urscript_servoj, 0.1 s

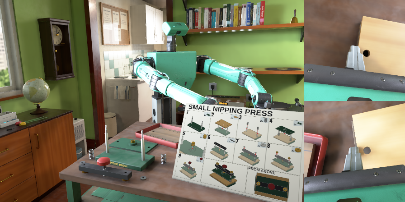R joints 82 3 -105 25 -50 94 -120, 717 -63 39, -45 35 -82, 64 77 -3, 0. L joints 77 19 -86 49 -93 47 -13, 870 129 41, 45 -35 -82, -64 -77 -2, 0. Torso joints 682. Base. Camera 1766 -727 483, -93 31 -21, 32 95 -3
servoj([1.4271, 0.0554, -1.8303, 0.4444, -0.8736, 1.6474, -2.0957]) # right
rq_move(255) # right
servoj([1.3380, 0.3402, -1.5033, 0.8530, -1.6248, 0.8123, -0.2283]) # left
rq_move(255) # left
set_torso([0.682])
set_base([0.000, 0.000, 0.0000])

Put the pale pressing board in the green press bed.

servoj([1.4461, 0.0684, -1.8183, 0.4827, -0.8671, 1.6256, -2.0705]) # right
servoj([1.3517, 0.3459, -1.4977, 0.8867, -1.6114, 0.8363, -0.2169]) # left
